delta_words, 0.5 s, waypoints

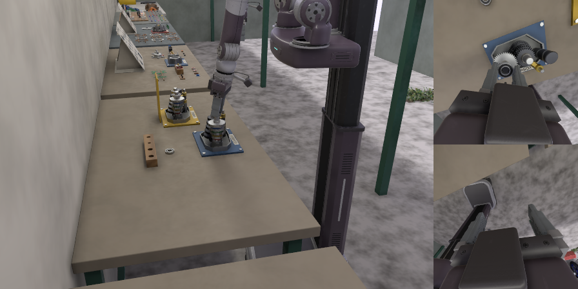R 112 337 1939, 0 100 0, -2 0 100, 94. L -6 497 1341, -19 98 6, 30 0 95, 34. Base. Camera 648, -1 43 90, 100 1 0

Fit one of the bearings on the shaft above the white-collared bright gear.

R right 0 tipaway 0 L left 2 up 4 tipaway 1 open 15 B500499500
